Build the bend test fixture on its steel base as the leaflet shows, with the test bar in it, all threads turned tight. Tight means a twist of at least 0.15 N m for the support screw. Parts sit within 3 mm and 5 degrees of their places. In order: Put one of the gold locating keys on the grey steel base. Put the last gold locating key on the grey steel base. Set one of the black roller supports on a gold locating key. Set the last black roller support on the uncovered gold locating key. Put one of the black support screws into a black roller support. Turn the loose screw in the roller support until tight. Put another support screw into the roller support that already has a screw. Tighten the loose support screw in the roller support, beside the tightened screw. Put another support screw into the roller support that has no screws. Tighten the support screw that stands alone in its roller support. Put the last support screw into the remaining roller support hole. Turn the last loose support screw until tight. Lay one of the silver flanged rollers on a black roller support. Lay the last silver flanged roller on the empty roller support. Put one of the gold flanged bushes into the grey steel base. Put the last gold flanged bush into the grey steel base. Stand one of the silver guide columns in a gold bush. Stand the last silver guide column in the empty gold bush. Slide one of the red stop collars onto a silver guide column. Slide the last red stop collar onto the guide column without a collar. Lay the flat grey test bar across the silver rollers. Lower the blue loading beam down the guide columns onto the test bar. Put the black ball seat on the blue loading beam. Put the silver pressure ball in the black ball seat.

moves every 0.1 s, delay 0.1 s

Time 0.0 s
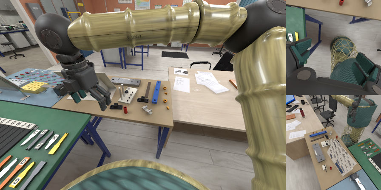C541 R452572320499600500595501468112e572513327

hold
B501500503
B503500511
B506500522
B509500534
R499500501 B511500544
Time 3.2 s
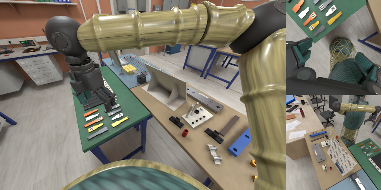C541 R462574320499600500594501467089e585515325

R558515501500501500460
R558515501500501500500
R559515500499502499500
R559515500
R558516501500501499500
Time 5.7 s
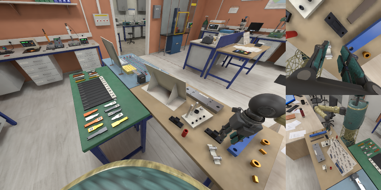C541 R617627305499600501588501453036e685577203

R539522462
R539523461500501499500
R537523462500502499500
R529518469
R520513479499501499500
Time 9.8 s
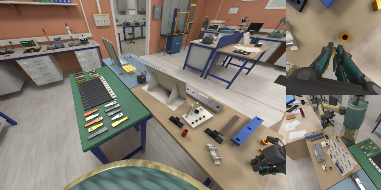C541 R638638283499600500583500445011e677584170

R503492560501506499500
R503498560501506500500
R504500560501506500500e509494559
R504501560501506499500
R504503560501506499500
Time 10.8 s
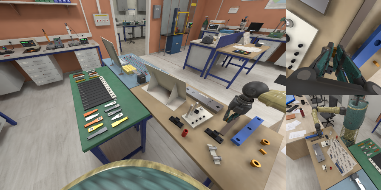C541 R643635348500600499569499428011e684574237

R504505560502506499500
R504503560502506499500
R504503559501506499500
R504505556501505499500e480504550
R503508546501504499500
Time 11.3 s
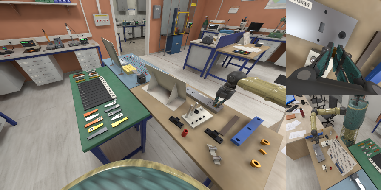C541 R645638381499600499560500420011e676574266

R503509532501503499500
R502504516502502499500
hold
R501500500
hold
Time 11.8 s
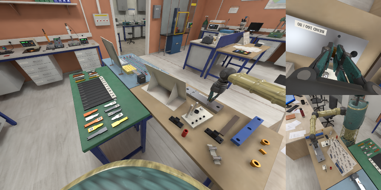C541 R646640396500600500556500417011e670576279

R500501500
R501502498
R502502497
R502503498
R501504500
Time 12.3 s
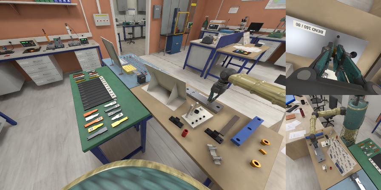C541 R647641396500600500556500417011e671576278

R500503500
R499502500
hold
R499501500
R499501500
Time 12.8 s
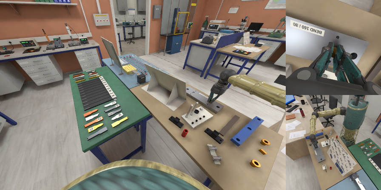C541 R647643396500600500556500417011e671577278

R499502500
hold
R500501500
R500502500
R500504500
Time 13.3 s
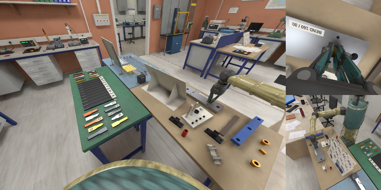C541 R647644396500600500556500417011e671577278

hold
R500500500500500499500
R499499500500500500500
R499499500500500500500
hold
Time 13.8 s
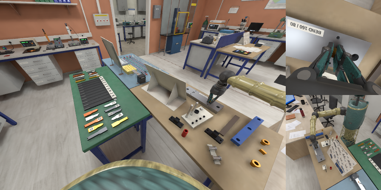C541 R647645396500600500556500417011e671577278

hold
hold
hold
R500500500500500500513
hold
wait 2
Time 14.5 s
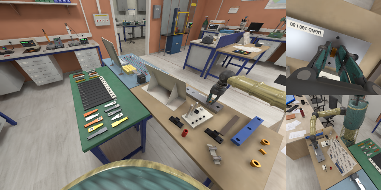C541 R647645396500600500556500417025e671577279

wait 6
R500488497500501500512
R501477493500504500500
R505478479500511500500
R509488464500518500500
R514495452500524500500
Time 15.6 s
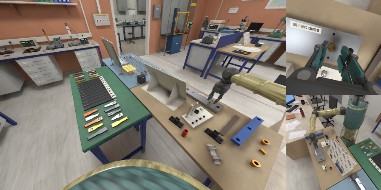C541 R649638389500600500545500411037e675574269

R516498445499528500500
R517498443499529500500e518503445
R516498443500529501500e516507442
R516499442500530501500
R517499442499529501500
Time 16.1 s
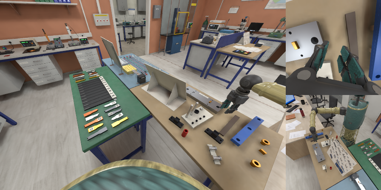C541 R657637362500600501500501400037e683575245

R516500443499529501500
R516500443499529500500
R516500442499530500500
R516501443499530501500
R517502443499529501500
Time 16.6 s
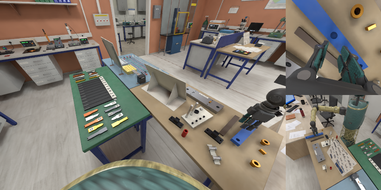C541 R667637328500600501442501418036e685578206

R517503443499529500500
R516507444499529500500
R515511447499527500500
R512511457499522501500
R508508469499516501500
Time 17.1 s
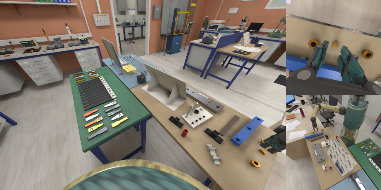C541 R675640300500600501411501455036e680582180

R504504484499509500500
hold
hold
hold
hold
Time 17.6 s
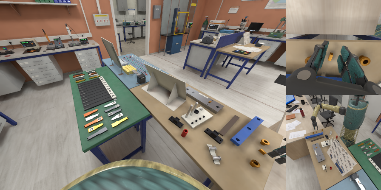C541 R677643292500600500405500469036e677584172

hold
R497503508500501500490
R494507516
R492511520500501500500
R493513518500502499500
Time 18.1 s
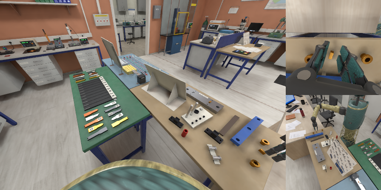C541 R676644295499600500405500470027e679584176

R495514512
R497513505
R499509501
hold
hold
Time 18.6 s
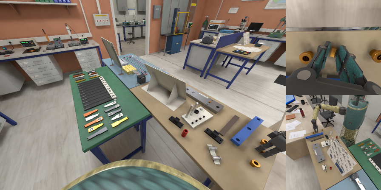C541 R674651301500600500404500472027e681583182

hold
hold
R499499500500500500474
hold
hold
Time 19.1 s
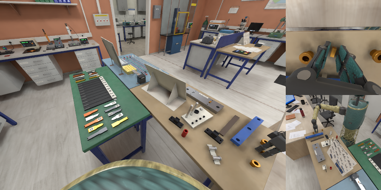C541 R674651301500600500404500472020e681583182

hold
hold
hold
R498486505500502500500
R495471511500503500500
R490463524500506500500
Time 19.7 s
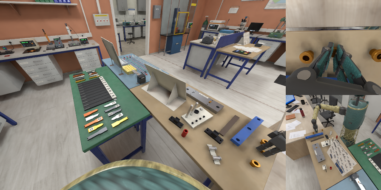C541 R674649302500600500404500473011e681583182

R485463536500510500500
R480474547500513500500e510491550
R478488553500515500500e508493557
R477497555500516500500
R478499556500516500500
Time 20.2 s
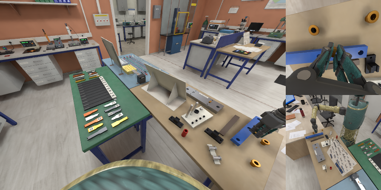C541 R666633322500600500400500493011e685578204

R479501555501516500500
R478502555501516499500
R477502555501515499500e493497559
R477502556501515500500e491500557
R478503556501516500500
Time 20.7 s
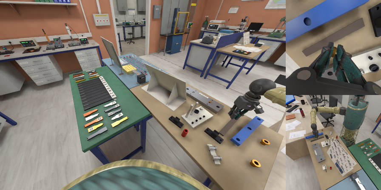C541 R654634353500600499403500523011e684573237

R478502556501516500500
R477503555501516499500
R478502555501516499500
R478503556501516499500
R478503556501516499500e474502551
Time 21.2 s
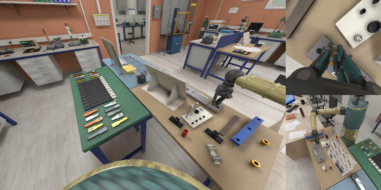C541 R641636387500600499416500554011e672572275

R478504556501516499500e471506551
R479504556501516500500e468505550
R479504555502515499500
R480505553502515499500
R483505544501512499500
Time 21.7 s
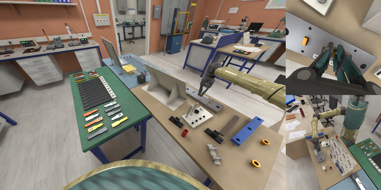C541 R630638414499600499433500574011e657574298

R488506531501509499500
R495504515
R500501504
hold
hold
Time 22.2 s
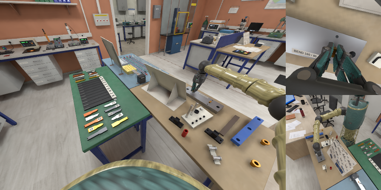C541 R624641429500600500444500583011e646575311

hold
R501501500
R501503500
R500504500
R499504500
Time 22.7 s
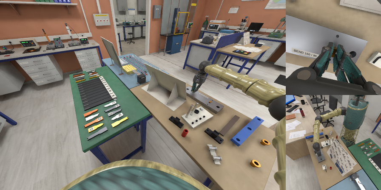C541 R625641429500600500444500583011e646575311

R499502500
R500501500
R500501500
R500502500
hold
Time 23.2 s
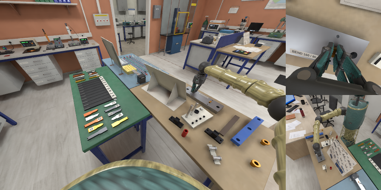C541 R625643429500600500444500583011e646576311

R499501499
R499501499
R500502500
R500502500
R500503500
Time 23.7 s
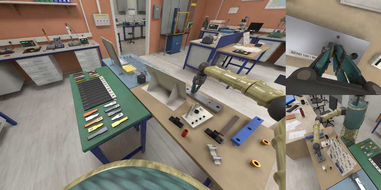C541 R625644429500600500444500583011e646576311

R500498500
hold
hold
hold
hold
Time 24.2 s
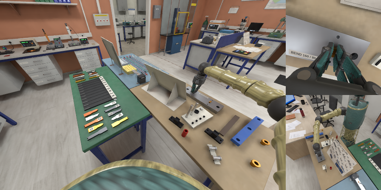C541 R625644429500600500444500583011e646576311

hold
R500501500
R500503500
R500504500
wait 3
R500500500500500500513
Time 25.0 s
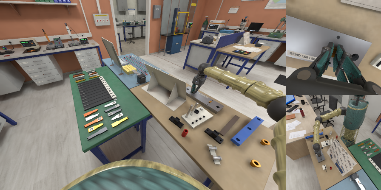C541 R625645429500600500444500583011e646577311

hold
hold
R499500500
hold
hold
R499486499500500500532
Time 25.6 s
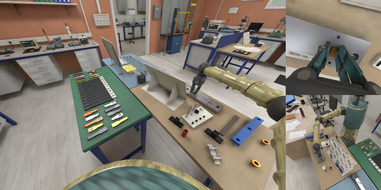C541 R625645429500600500444500583024e646577311

R498473497500499500500
R496467486501494500500
R494470474500488500500
R492472461500482500500
R488475453499477500500
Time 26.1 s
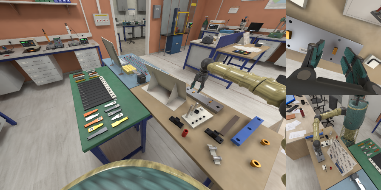C541 R623631421500600501434500575057e654568302

R487475450499476500500e527491464
R486474449499476501500
R484475450499476501500
R481475451499475500500
R476474453498475500500e514492474
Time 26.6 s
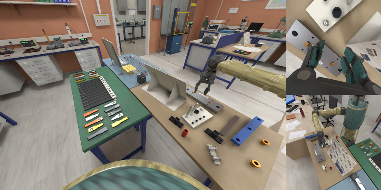C541 R616619396500600502410500543057e665564286

R471475455498476501500e510494480
R467477459498476501500e506492486
R463478462499475500500e503491491
R457482464499474500500e499493499
R453487467498474500500
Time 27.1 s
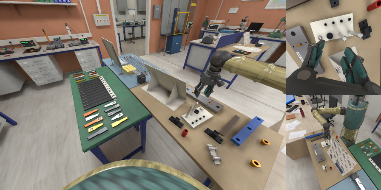C541 R598605371501600502400501492057e670558276

R451494471498473501500
R450501474499473501500
R456508477499477501500
R464517482499482501500e493508515
R474533487499487501500e496517513
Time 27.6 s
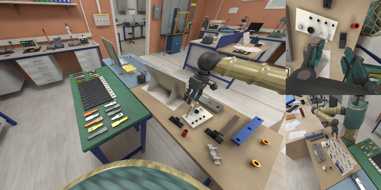C541 R573605357500600501415501448057e666557283

R483547491499491500500e498523511
R487553493500493500500e499526509
R488553494500494501500e498525508
R490543496500495501500e499521506
R493530497e498516505
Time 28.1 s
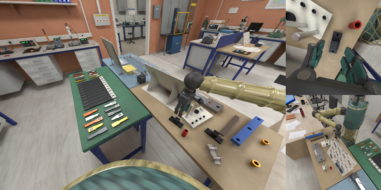C541 R564631352500600500424500435057e665570288

R497515498500499500500
R499504499
hold
hold
R500511500500500500493
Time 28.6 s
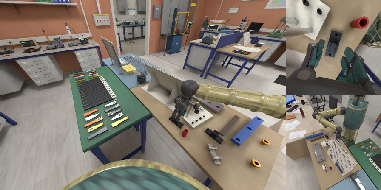C541 R563636352500600500425500434057e665572288

R501523500
R501526500
R500522501
R499513500501500500500
hold
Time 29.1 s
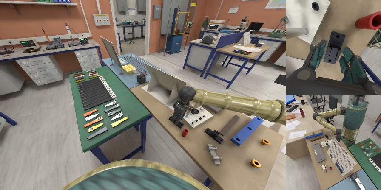C541 R563647352500600500425500434050e664576289

hold
hold
R500500500500500500460
R500500500500500500460
R500500500500500500460
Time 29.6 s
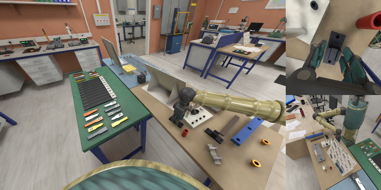C541 R563648352500600500425500434031e665576289

R499500500500500500468
hold
hold
R501485500500499500500e501496498
R504468501500498500500e502487495
R510453502500496500500e505479490
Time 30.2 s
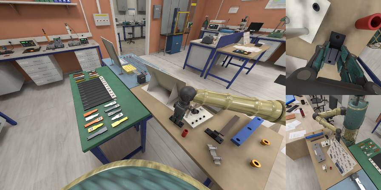C541 R564641352500600500426500433032e665574287

R514443502500494500500e506477487
R517439503500494500500
R518442504500493499500
R521446505500491499500
R526454507500489500500e506485484
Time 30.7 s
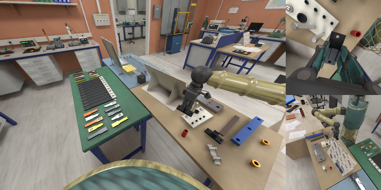C541 R574612354500600500436500424032e668561280

R537470514500485500500e509499483
R546487522500480500500e509504484
R547498532500478500500e505506492
R544502539500477499500e501508501
R536507545500477499500
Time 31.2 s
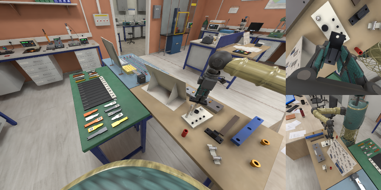C541 R595605365499600500463499407032e671562274

R529513549501477499500
R524520550501478499500
R521523550501479499500e487514526
R519525550501479499500
R518526550501479500500
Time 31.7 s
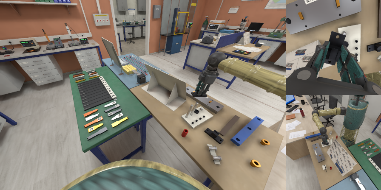C541 R611617394499600499509499400032e664569287

R518526551501479500500
R518525550502479499500
R518525550502479499500
R517523548502480499500e474515531
R513520539501484499500
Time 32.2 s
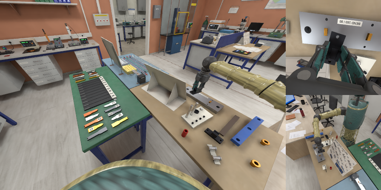C541 R622631421499600499547500411032e652576305

R509515528501489499500
R505505515501494499500
R500499504501498499500
hold
hold
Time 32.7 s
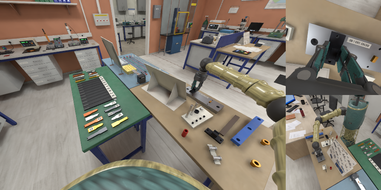C541 R625636429500600500556500417032e646578311

hold
R499498500
R499499500
R499501499
R499503499
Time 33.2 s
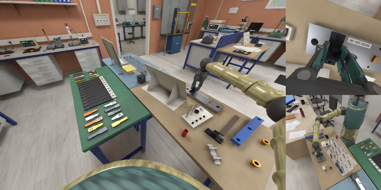C541 R625636429500600500556500417032e646578311

R500503500
R500503500
R499502499
R499503499
R499503500
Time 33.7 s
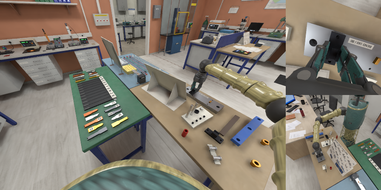C541 R625639429500600500556500417032e646579311

R499501500
R499499500
hold
hold
R500500500501500500518
hold
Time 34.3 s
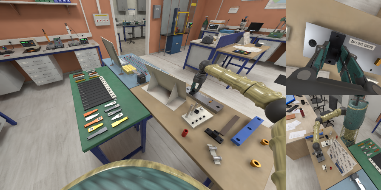C541 R625640429500600500556500417032e646580311

hold
hold
hold
hold
R499485499500500500506
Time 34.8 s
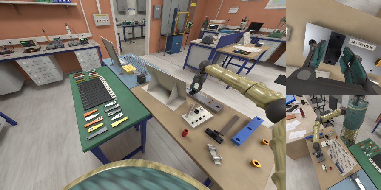C541 R625640429500600500556500417050e647580311

R499472498500501500500
R499470489500505500500
R498479477499510500500
R498489462499516500500
R497497448500522500500e535500459
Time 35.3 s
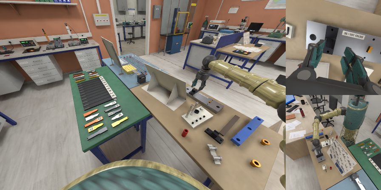C541 R624629419500600500543500410056e654574303

R496501440500526501500e536502455
R495502439499526501500e532502455
R495503440499526501500e529501454
R495503440499526501500e526503455
R496502439499526501500
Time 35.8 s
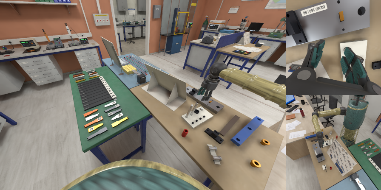C541 R622630390500600501500501400056e669574282

R495502439499527501500
R495503439498527501500
R495503439498526501500e517505453
R495504439499526501500
R495505439499526501500
